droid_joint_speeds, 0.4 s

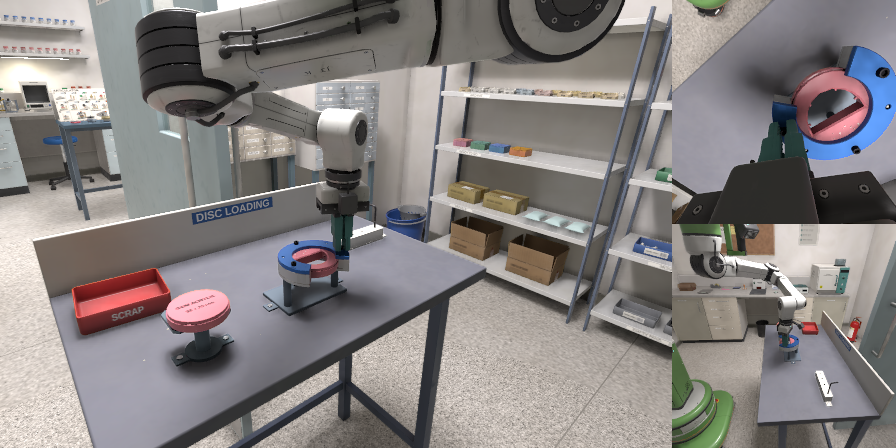R joints -51 82 113 117 -72 -74 134, 667 -42 118, 1 0 -100, 42 91 0, 8. Torso joints 569. Base. Camera 123 438 441, 71 -61 -36, -64 -76 2

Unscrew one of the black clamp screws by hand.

[-0.12, -0.27, -0.19, 0.01, 0.14, -0.31, -1.80, 1.00, 0.000, 0.000, 0.000, 0.000]
